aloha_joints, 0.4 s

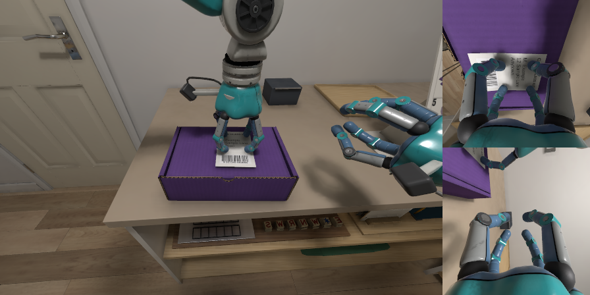R joints 40 69 -96 135 -62 -64 165, 382 -208 170, 90 42 -9, 38 -66 65, 33, tips 0 -23 123, 23 0 123, 0 23 123, -23 0 123. L joints 93 12 -101 78 -85 63 128, 427 -31 92, 4 0 -100, 71 71 3, 52, tips 0 33 123, 32 0 123, 0 -32 123, -36 0 124. Torso joints 504. Base. Head 0 41. Camera 160 0 305, 75 0 -66, 0 -100 0
[1.627, 0.213, -1.757, 1.359, -1.489, 1.091, 2.230, 0.41, 0.000, 0.033, 0.123, 0.032, 0.000, 0.123, 0.000, -0.032, 0.123, -0.036, 0.000, 0.124, 0.697, 1.212, -1.680, 2.362, -1.077, -1.123, 2.882, 0.26, 0.000, -0.023, 0.123, 0.023, 0.000, 0.123, 0.000, 0.023, 0.123, -0.023, 0.000, 0.123, 0.504, 0.000, 0.000, 0.000, 0.001, 0.722]

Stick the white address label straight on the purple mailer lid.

[1.628, 0.214, -1.770, 1.413, -1.504, 1.084, 2.281, 0.44, 0.000, 0.033, 0.123, 0.036, 0.000, 0.124, 0.000, -0.036, 0.124, -0.031, 0.000, 0.124, 0.697, 1.212, -1.680, 2.362, -1.075, -1.124, 2.881, 0.26, 0.000, -0.023, 0.123, 0.023, 0.000, 0.123, 0.000, 0.023, 0.124, -0.023, 0.000, 0.123, 0.504, 0.000, 0.000, 0.000, 0.001, 0.722]
